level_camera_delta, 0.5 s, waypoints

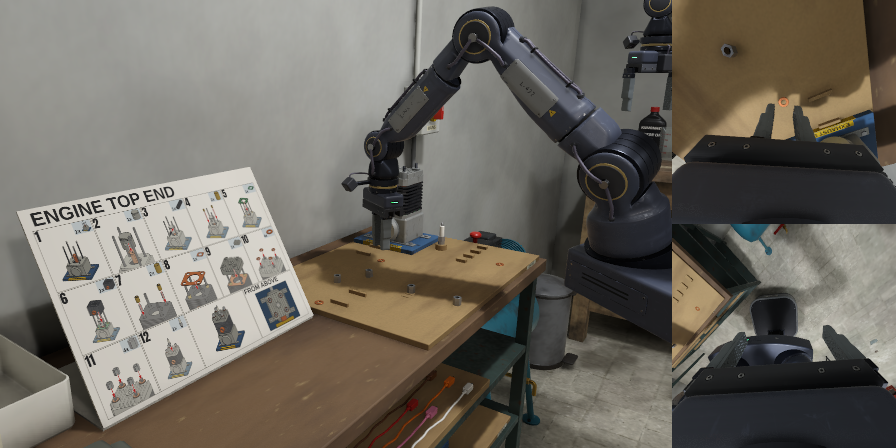R 726 88 1335, 0 100 0, 96 0 29, 110. L 105 391 1230, 0 100 0, -39 0 92, 26. Base. Camera 1298, 0 27 96, 100 0 0

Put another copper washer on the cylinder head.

R500500500500500500500 L501533500500500500500 B500500500
